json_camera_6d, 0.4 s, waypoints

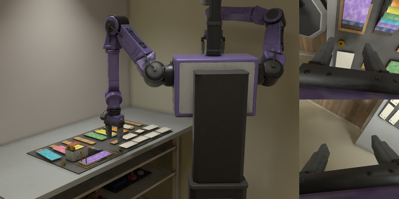R 339 -252 1930, 1 97 24, -100 1 0, 94. L -171 190 1752, 0 97 23, -78 -14 61, 64. Base. Camera 678, -1 -97 -24
{"right": {"position": [0.339, -0.252, 1.930], "rotation": [0.008, 0.238, -0.971, -1.000, 0.013, -0.005], "gripper": 0.094}, "left": {"position": [-0.171, 0.190, 1.752], "rotation": [-0.625, 0.180, -0.759, -0.780, -0.138, 0.610], "gripper": 0.064}, "base": [0.000, 0.000, 0.000]}

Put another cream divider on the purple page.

{"right": {"position": [0.339, -0.252, 1.930], "rotation": [0.007, 0.237, -0.971, -1.000, 0.013, -0.004], "gripper": 0.094}, "left": {"position": [-0.094, 0.200, 1.851], "rotation": [-0.618, 0.190, -0.762, -0.786, -0.139, 0.603], "gripper": 0.064}, "base": [0.000, 0.000, 0.000]}
